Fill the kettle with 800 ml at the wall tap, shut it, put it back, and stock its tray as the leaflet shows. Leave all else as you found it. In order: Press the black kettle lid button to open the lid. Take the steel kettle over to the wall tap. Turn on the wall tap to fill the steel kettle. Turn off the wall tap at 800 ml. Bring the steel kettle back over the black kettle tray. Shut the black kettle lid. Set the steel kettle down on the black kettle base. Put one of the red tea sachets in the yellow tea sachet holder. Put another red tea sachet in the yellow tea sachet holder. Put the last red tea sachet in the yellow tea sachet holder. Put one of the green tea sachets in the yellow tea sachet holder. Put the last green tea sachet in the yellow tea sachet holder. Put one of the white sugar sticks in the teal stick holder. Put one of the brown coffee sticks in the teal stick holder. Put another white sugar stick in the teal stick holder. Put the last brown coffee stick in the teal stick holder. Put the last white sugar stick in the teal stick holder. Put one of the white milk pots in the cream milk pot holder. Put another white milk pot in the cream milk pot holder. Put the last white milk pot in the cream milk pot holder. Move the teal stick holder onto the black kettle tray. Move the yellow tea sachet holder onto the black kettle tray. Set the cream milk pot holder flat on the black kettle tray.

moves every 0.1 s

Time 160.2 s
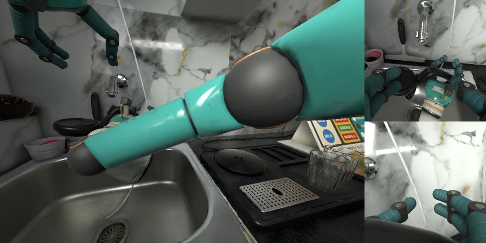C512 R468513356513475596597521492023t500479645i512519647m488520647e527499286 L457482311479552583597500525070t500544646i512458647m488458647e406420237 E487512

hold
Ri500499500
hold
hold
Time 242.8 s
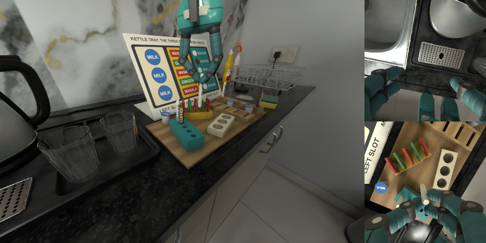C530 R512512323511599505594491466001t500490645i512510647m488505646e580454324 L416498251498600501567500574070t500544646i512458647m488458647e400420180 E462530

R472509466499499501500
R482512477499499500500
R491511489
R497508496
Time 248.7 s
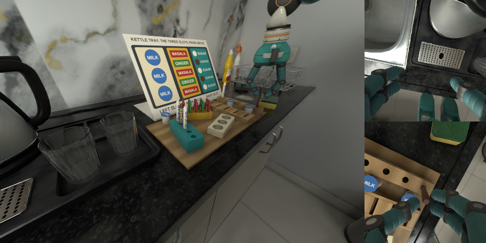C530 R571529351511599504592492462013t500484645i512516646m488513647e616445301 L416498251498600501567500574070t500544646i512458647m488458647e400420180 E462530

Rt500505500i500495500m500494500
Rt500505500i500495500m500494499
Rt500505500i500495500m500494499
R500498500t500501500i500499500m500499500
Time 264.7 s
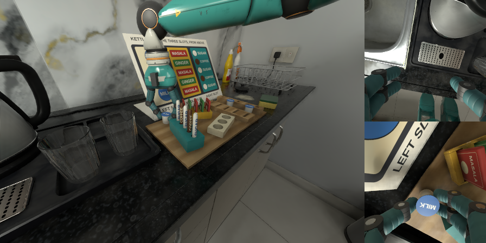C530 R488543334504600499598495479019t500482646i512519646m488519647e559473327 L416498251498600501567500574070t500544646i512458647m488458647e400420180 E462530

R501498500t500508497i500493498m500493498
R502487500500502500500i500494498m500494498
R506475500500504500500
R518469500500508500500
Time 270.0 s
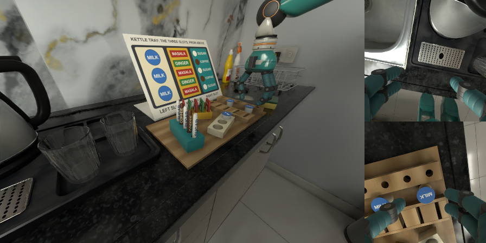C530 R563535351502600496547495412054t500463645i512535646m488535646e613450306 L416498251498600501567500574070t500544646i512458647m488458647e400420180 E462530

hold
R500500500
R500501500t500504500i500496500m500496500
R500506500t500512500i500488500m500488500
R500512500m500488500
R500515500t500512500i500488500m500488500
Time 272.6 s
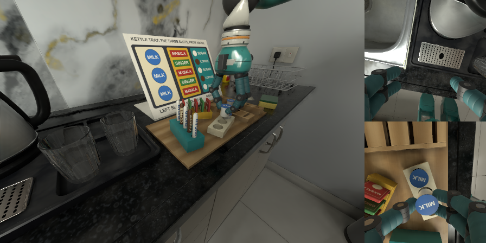C530 R533534328503600497562496422018t500482644i512518646m488517646e602456315 L416498251498600501567500574070t500544646i512458647m488458647e400420180 E462530

R498505498
R499502500500499500500
hold
hold
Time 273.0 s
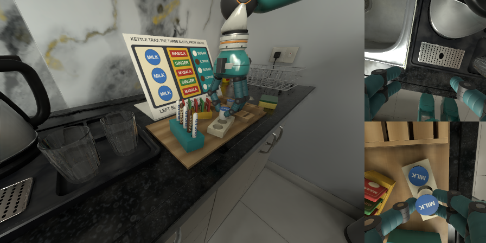C530 R532535328503600497563496422018t500482644i512518646m488517646e601457316 L416498251498600501567500574070t500544646i512458647m488458647e400420180 E462530

hold
R499502500500500498500
R499505500501500497500
R499507500
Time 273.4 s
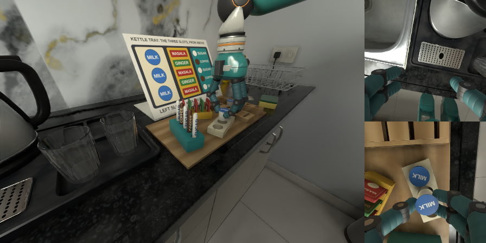C530 R532536328505600498563495422018t500482644i512518646m488517646e600458317 L415498251498600501567500574070t500544646i512458647m488458647e400420180 E462530

R500507499500500499500
R501509499
R501510500
R500507500
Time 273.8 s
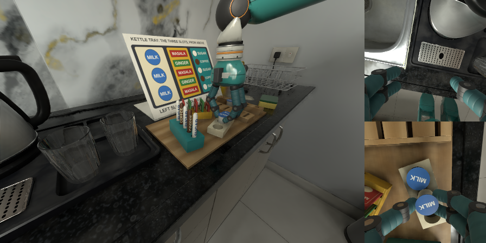C530 R532540328506600497563494422018t500482644i512518646m488517646e599460317 L416498251498600501567500574070t500544646i512458647m488458647e400420180 E462530

R500503500
hold
hold
R500501500t500504499i500496499m500496499
Rt500501500i500499500m500499500
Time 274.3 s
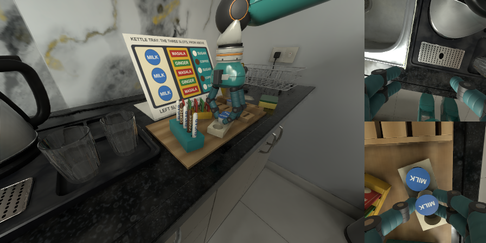C530 R532541328506600497563494422019t500482644i512518646m488517646e599460317 L416498251498600501567500574070t500544646i512458647m488458647e400420180 E462530

R500501500t500499500i500501500m500501500
Rt500498500i500502500m500502500
Rt500497500i500503500m500503500
R500498501t500495500i500504500m500504500
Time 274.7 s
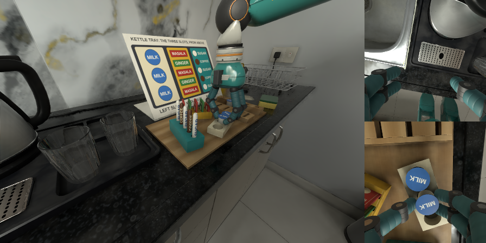C530 R532541328506600497563494422024t500480644i512521646m488520646e599460317 L416498251498600501567500574070t500544646i512458647m488458647e400420180 E462530

R500487502t500485500i500512500m500513500
R502476505500501500500t500485501i500513501m500514501
R509473516500503500500
R515476530500505501500
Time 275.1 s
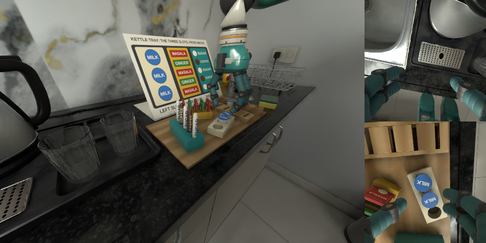C530 R535531333505600498560495420051t500465645i512533647m488533647e601456316 L416498251498600501567500574070t500544646i512458647m488458647e400420180 E462530

R520484540500506501500i500502500m500502500
R522493546500506501500
R523500547499506501500
R523504546500506501500e496502503
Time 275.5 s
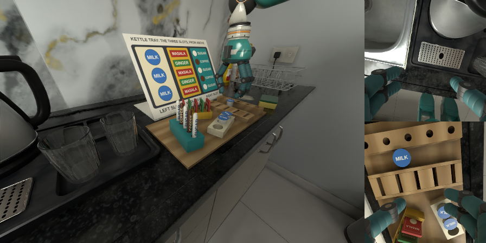C530 R544528353503600496553495415053t500464645i512535647m488535647e603455314 L416498251498600501567500574070t500544646i512458647m488458647e400420180 E462530

R521508542501506500500
R517510535501505500500
R511512522500503500500
R504512509
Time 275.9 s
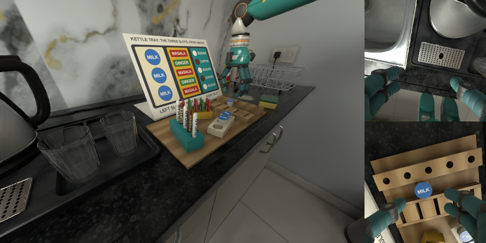C530 R550533366502600495547495412053t500464645i512535647m488535647e600458316 L416498251498600501567500574070t500544646i512458647m488458647e400420180 E462530

R501509503501501500500
R501505501
hold
hold
hold
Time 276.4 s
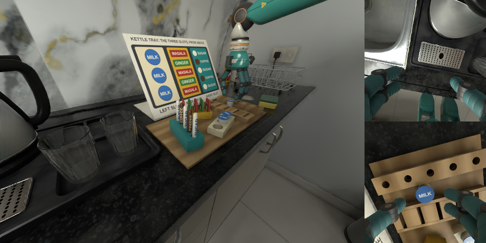C530 R551535366502600496547495412053t500464645i512535647m488535647e600459317 L416498251498600501567500574070t500544646i512458647m488458647e400420180 E462530

R499506500t500508500i500491500m500491500
R499513500t500512500i500488500m500488500
R500515500t500512500i500488500m500487500
R500513500t500512500i500489500
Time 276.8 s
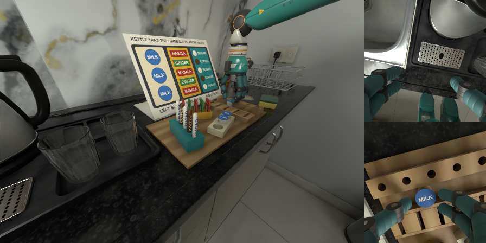C530 R551539366502600496547495412033t500474645i512525647m488524647e599460317 L415498251498600501567500574070t500544646i512458647m488458647e400420180 E462530

R500509500t500503499i500496499m500496499
R500506500t500502500i500497500m500496500
Rt500502499i500497499m500497499
Rt500506499i500495499m500496499
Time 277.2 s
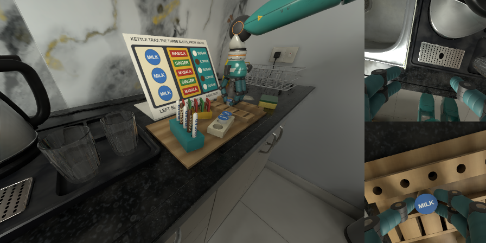C530 R551542366502600496547495412024t500479645i512520647m488520647e599462317 L416498251498600501567500574070t500544646i512458647m488458647e400420180 E462530

Rt500507498i500495498m500495498
hold
Rt500505498i500494498m500495499
R499498500
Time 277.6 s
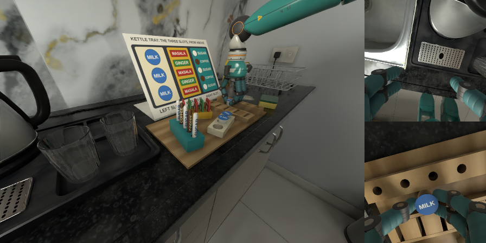C530 R551542366502600496547495412019t500481645i512518646m488518646e599462317 L416498251498600501567500574070t500544646i512458647m488458647e400420180 E462530

R498488497500499500500t500505498
R495478491500498500500
R487476475500497500500t500506499
R479480460500496500500
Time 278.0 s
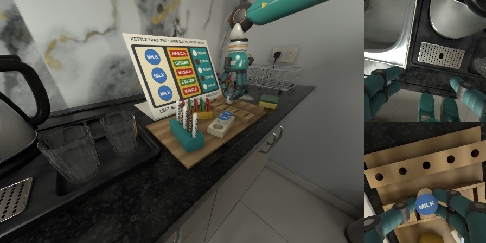C530 R547535361502600496549496413019t500481644i512518646m488517646e601458316 L416498251498600501567500574070t500544646i512458647m488458647e400420180 E462530

R476487453500495500500t500506498
R475492452499494500500t500507498i500494499m500496499
R474496451499494500500
R473499451499495501500i500493498m500495499e495498503
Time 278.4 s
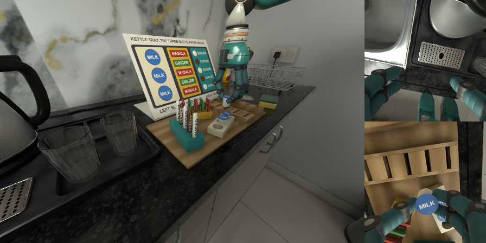C530 R538531342503600497556496417018t500482645i512518646m488517646e603455315 L415498251498600501567500574070t500544646i512458647m488458647e400420180 E462530

R474502452499495501500
R478505458499495500500
R486508472
R492509485500498500500
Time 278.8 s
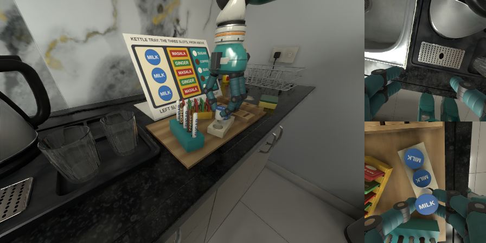C530 R528532323503600497562496421018t500482645i512518646m488517646e598457317 L416498251498600501567500574070t500544646i512458647m488458647e400420180 E462530

R497507494
R499504497
R499502499
Rt500506498i500494498m500496499
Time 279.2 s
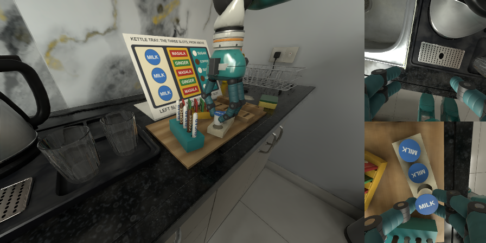C530 R526535320503600497563496422018t500482645i512518646m488517646e597458318 L416498251498600501567500574070t500544646i512458647m488458647e400420180 E462530

hold
hold
R501502500500500499500t500505498
R501505501501500497500
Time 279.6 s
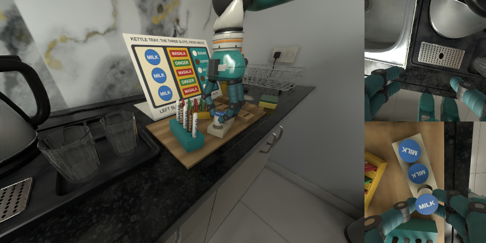C530 R526535320504600497563495422018t500482645i512518646m488517646e597459318 L416498251498600501567500574070t500544646i512458647m488458647e400420180 E462530

R501507501
R500507500
R500508500t500507497m500495498
R500509500t500508497i500493498
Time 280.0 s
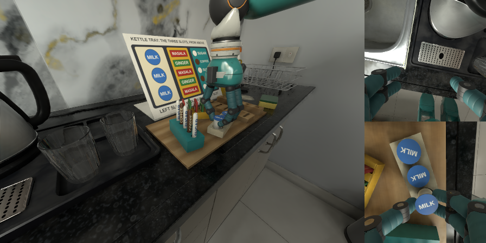C530 R527539320505600498562495422018t500482645i512518646m488517646e595461319 L416498251498600501567500574070t500544646i512458647m488458647e400420180 E462530

R500507500
R500504500
hold
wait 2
R500501500t500504499i500496499m500498499
